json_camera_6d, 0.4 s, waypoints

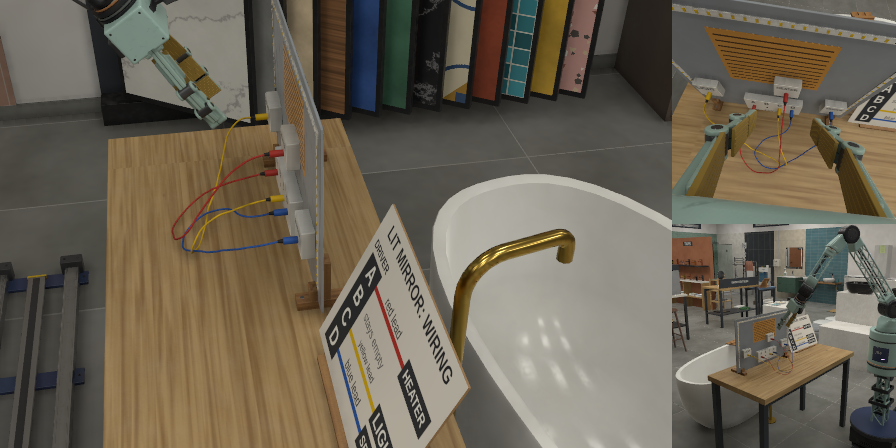R -233 -228 1660, 54 59 60, 20 60 -77, 96. Camera 1951, 1 -80 -61
{"arm": {"position": [-0.233, -0.228, 1.660], "rotation": [0.816, -0.538, -0.212, 0.197, 0.602, -0.774], "gripper": 0.096}}

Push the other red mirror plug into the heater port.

{"arm": {"position": [-0.238, -0.230, 1.658], "rotation": [0.821, -0.532, -0.208, 0.189, 0.597, -0.779], "gripper": 0.158}}
